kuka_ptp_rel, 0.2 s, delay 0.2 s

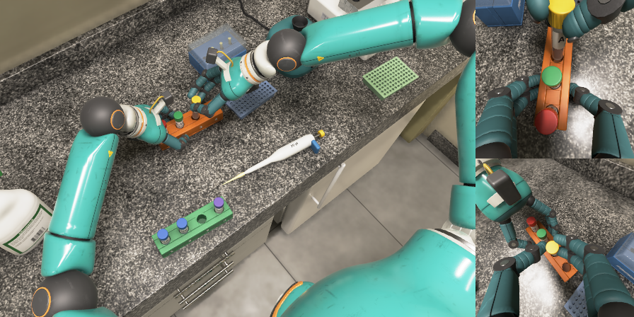R joints -37 145 59 101 -62 20 -93, 598 -106 95, 48 55 -69, 75 -66 -1, 10, tips 0 -19 144, 12 6 146, -12 9 146. L joints 91 32 -39 76 -99 79 -131, 604 -50 22, 6 -58 -81, -100 2 -9, 39, tips 0 28 145, 12 -28 147, -12 -28 147. Torso joints 382. Camera 160 147 792, 35 -30 -89, -62 -79 2

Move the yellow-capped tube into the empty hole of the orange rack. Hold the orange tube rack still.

R: PTP_REL {A1 -0.29, A2 0.23, A3 -0.34, A4 0.05, A5 -0.28, A6 -0.64, A7 0.15}
R: GRIP(0.0)
L: GRIP(23.7)
